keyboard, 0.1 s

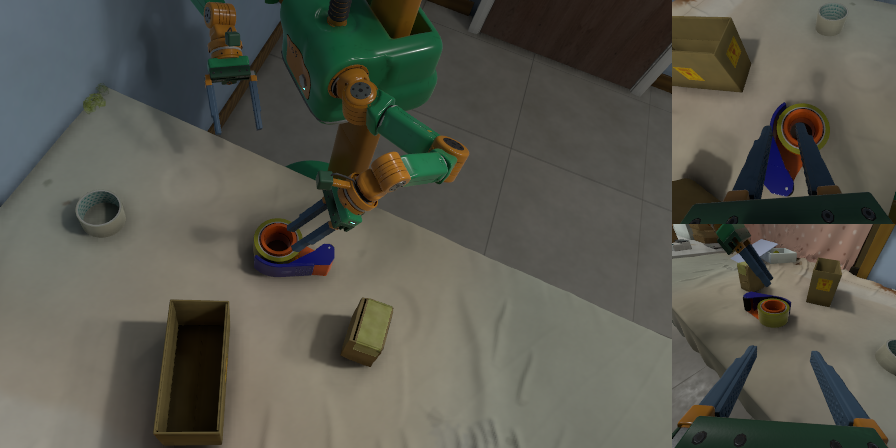R -63 894 723, 24 46 -86, -96 0 -27, 72. L 65 897 481, -61 78 -16, -25 1 97, 32. Camera 1014, 13 86 49, 99 -15 0

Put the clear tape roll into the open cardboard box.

R> a5 r3 w10 i1 L> a22 r4 j1
